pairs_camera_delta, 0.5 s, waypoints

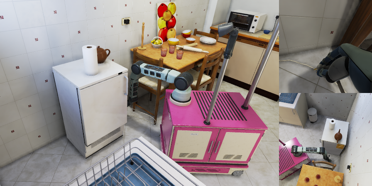R -163 147 2326, -46 76 46, 4 -51 86, 6, tips 15 29 104, 19 48 106, 5 47 106, -9 36 100, -23 41 92. Camera 1606, 5 -84 -54

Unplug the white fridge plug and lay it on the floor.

position x=-2 y=+106 z=+65 rotation rx=+0.0 ry=-3.4 rz=+2.2 grip=-6 thumb thumb_x=+3 thumb_y=+36 thumb_z=-21 index index_x=-3 index_y=-24 index_z=-13 middle middle_x=+0 middle_y=-12 middle_z=-7 ring ring_x=+0 ring_y=-1 ring_z=-1 little little_x=+0 little_y=+2 little_z=+0
